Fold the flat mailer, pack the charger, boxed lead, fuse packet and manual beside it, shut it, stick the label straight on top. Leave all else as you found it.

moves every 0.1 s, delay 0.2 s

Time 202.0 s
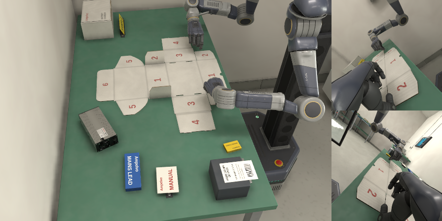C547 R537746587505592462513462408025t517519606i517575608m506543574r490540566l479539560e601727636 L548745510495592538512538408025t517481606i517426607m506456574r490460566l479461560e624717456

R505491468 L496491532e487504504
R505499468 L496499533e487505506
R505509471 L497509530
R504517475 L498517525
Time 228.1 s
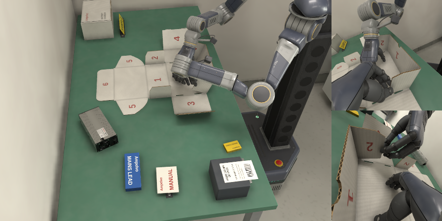C547 R519751545499600499453499412081t515498624i521593626m504594625r488595622l472596607e570721632 L524736515530595504513500401003t517463625i522445625m504444627r488449620l473448608e577699454

L464491492500499516500t499515500i499485501r500481501l500481501e492490499
L464491493499499516500i499489500m500490499r500486501l500487501e492490499
L464490493499500517500l501493500e492492501
L464490493500500517500e493494502
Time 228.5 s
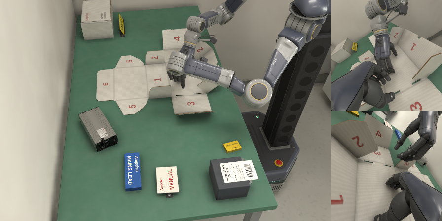C547 R519751545499600499453499412081t515498624i521593626m504594625r488595622l472596607e570721632 L508732511507600504513503401034t515478625i521429626m504429626r488430621l472428609e574695454

L464491493500500516500
L473494494499500512500
L487497497499500506500
L497499500500500502500
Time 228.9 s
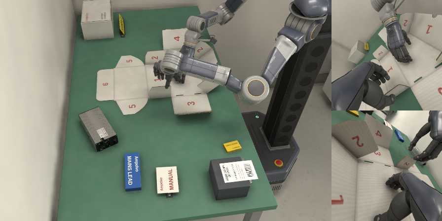C547 R519751545499600499453499412081t515498624i521593626m504594625r488595622l472596607e570721632 L492728508484599503512505401037t515480625i521427625m504427625r488427622l473424609e571693455

hold
L501500501
hold
hold
L501500501
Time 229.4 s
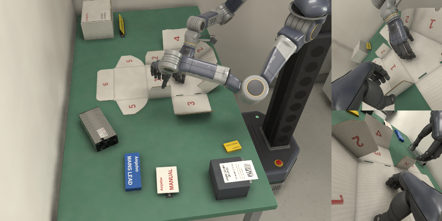C547 R519751545499600499453499412081t515498624i521593626m504594625r488595622l472596607e570721632 L492728508482598503512505401038t515480625i521427625m504427625r488427622l473424609e571693455

hold
L501501501
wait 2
R502515502 L499510502t500494500i500503501m500504500r499504500l500504500
R502518502 L497520503501501500500t500493500m500505500r499505500
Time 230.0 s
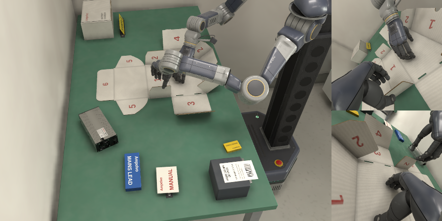C547 R519751545499600499453499412081t515498624i521593626m504594625r488595622l472596607e570721632 L492728508482598503512505401038t515480625i521427625m504427625r488427622l473424609e571693455

L498522502i500504500m500505500r500505500l500504500
R502519503 L499519501501500500500t500494500i500507500m500505500r500505500l500505500
L499516500t499495500i500507500m500505500r500505500l500505500
L499511500t499495500i500506500m500505500r500505500l500505500
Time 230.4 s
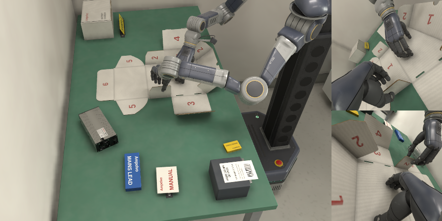C547 R519751544499600499453499412081t515497624i521593626m504593625r488595622l472596607e570721631 L491737509482598505511507401025t516472625i521432626m504432625r487432622l473429609e572697458

L499506501t500495500i500507500m500505500r500505500l500505500
L500503501t500495500i500507500m500505500r500505500l500505500
Lt500495500i500506500m500505500r500505500l500505500
Lt500494500i500507500m500505500r500505500l500505500
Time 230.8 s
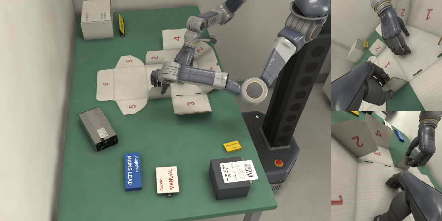C547 R519751544499600499453499412081t515497624i521593626m504593625r488595622l472596607e570721631 L491740509482598505511507401012t515466625i521440626m504439625r487439622l473435609e572698459

Lt500494500i500507500m500505500r500505500l500505500
L499500502499500500500t500494500m500505500r500505500l500505500
L499499502t500498499m500506500r500505500l500505500
L499499502499500500500t501490497i499508497m500502499r500508500l500508500
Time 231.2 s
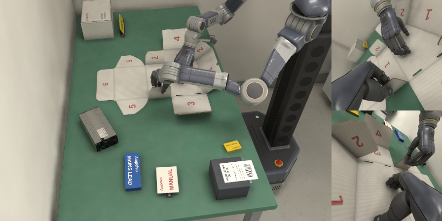C547 R519751544499600499453499412081t515497624i521593626m504593625r488595622l472596607e570721631 L491740509482598504511506401001t515461625i522446627m504445626r487445622l473442609e572698458

L499499502498500500500t502475489i498516494m500505497l500508500
L500498503498500500500t505461479i497522490m501507495r501505498e498495497
L502497504500500501500t506457474i497524488m501508495r502508496
L504494504t506457475i497524488m501508496l501503499
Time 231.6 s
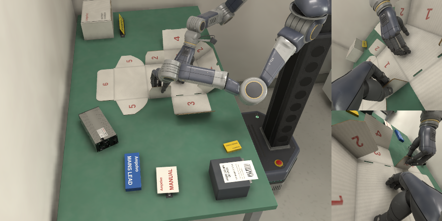C547 R519751544499600499453499412081t515497624i521593626m504593625r488595622l472596607e570721631 L491740510482598502511504401000t515461625i521449626m504448624r487449623l472449610e571697458

L508492504501500502500r501507497
L511492504501500503500
L515491504500499503500t506456474
L518491505500499503500
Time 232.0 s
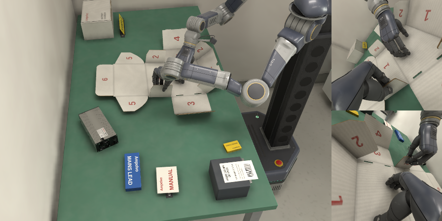C547 R519751544499600499453499411081t515496624i521593626m504592625r488595622l472596607e570721632 L494738510478598502510505401000t515461625i522449626m505449624r487450622l473450610e575699456

L518491505501499503500
L519493506501499503500i497522489m500505497
L520495506501500503500
L520497506501500502500
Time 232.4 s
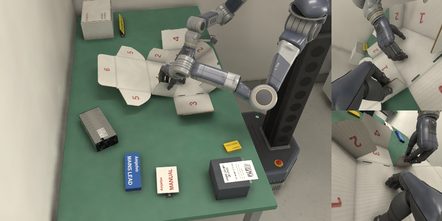C547 R519751544499600498454498411082t515495624i522592626m506592624r488595622l472596607e570721632 L500737511471596501511504401000t514462625i521450626m505449624r487450622l473450610e582703453

L520500506501500502500e518508496
L520504506500500502500
R499518505 L520507506500500502500t510456474l499502499
L520510506501500502500
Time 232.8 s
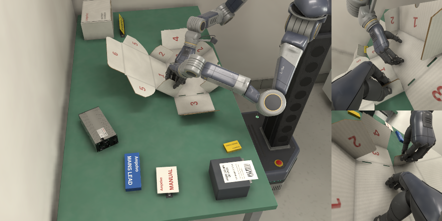C547 R520751544499600498455498411082t515495624i522593626m506591624r488595622l472596607e570721632 L507737512465593500510504401000t512461625i521449626m505449623r487450622l473450610e590707452

L518513505501500501500
L517516505500500501500t512456474m500504498r502506497
L514518505500500501500
L511519504500500500500i497525488
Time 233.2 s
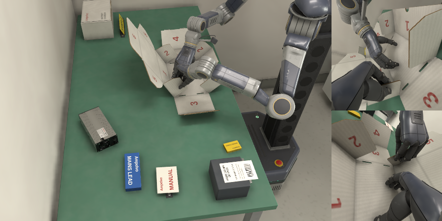C547 R520751544499600499455498411082t515495624i522593626m506592624r488595622l472596607e570721632 L513739513458591500510505401000t511460624i521448626m505448624r487450622l472450609e600712454

L505519502
L500518501
L497515500t508458476i497526487m500508496r501505498l501502499
hold
